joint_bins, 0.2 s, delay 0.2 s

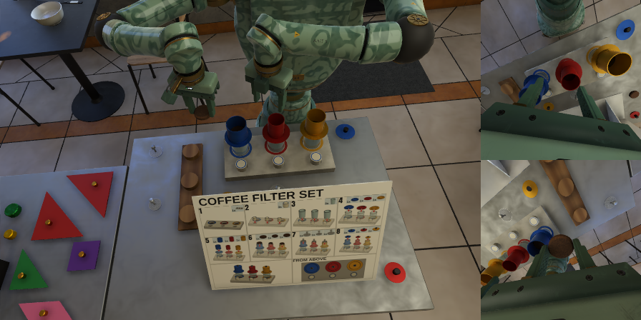R joints 87 59 -68 120 143 -133 -57, 398 -263 240, 0 0 -100, -22 -98 0, 47. L joints 99 -2 -87 96 131 -113 106, 351 -86 216, -1 0 -100, 49 87 0, 66. Torso joints 369. Base. Camera 912 -77 838, -51 -11 -85, -6 99 -9

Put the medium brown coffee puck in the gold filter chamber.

133 120 124 129 129 129 137 94 128 144 129 130 130 125 116 152 128 128 128 128
